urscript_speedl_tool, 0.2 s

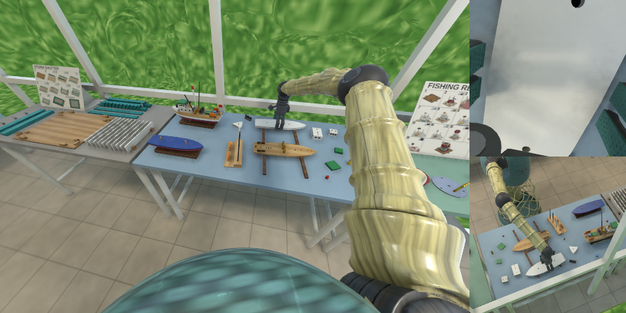R 289 587 897, 1 100 0, 11 0 99, 112. Base. Camera 1409, 0 71 71, 100 0 0

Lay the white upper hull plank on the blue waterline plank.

speedl(in_tool([0.001, -0.001, 0.007, 0.00, 0.00, 0.00]), a=5)
rq_move(0)
set_base([0.000, 0.000, 0.00])
